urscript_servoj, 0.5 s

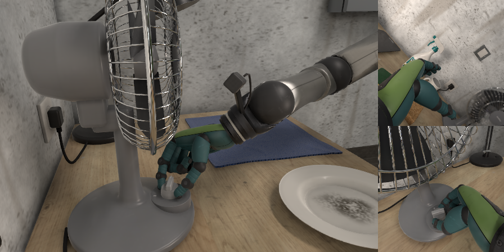R joints 56 4 -67 69 7 -61 117, 712 89 51, 39 56 -73, 82 -58 0, 14, tips 16 26 124, 15 64 125, 6 44 67, -10 40 60, -21 40 54. L joints -22 18 26 134 29 -23 87, 461 367 212, 85 -52 4, -52 -85 -7, 96, tips 15 12 123, 21 -106 124, 4 -106 125, -13 -107 122, -28 -104 102. Camera 647 498 325, 7 -93 -37, -100 -7 -1
servoj([0.9851, 0.0766, -1.1698, 1.2022, 0.1191, -1.0583, 2.0454]) # right
rq_move(219) # right
set_thumb([0.016, 0.026, 0.124]) # right
set_index([0.015, 0.064, 0.125]) # right
set_middle([0.006, 0.044, 0.067]) # right
set_ring([-0.010, 0.040, 0.060]) # right
set_little([-0.021, 0.040, 0.054]) # right
servoj([-0.3828, 0.3096, 0.4554, 2.3356, 0.5086, -0.4045, 1.5238]) # left
rq_move(0) # left
set_thumb([0.015, 0.012, 0.123]) # left
set_index([0.021, -0.106, 0.124]) # left
set_middle([0.004, -0.106, 0.125]) # left
set_ring([-0.013, -0.107, 0.122]) # left
set_little([-0.028, -0.104, 0.102]) # left

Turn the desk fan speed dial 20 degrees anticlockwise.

servoj([0.9909, 0.1102, -1.1714, 1.2128, 0.1904, -0.9757, 1.9543]) # right
rq_move(255) # right
set_thumb([0.017, 0.046, 0.118]) # right
set_index([0.019, 0.042, 0.118]) # right
set_middle([0.006, 0.044, 0.063]) # right
set_ring([-0.010, 0.041, 0.057]) # right
set_little([-0.021, 0.040, 0.051]) # right
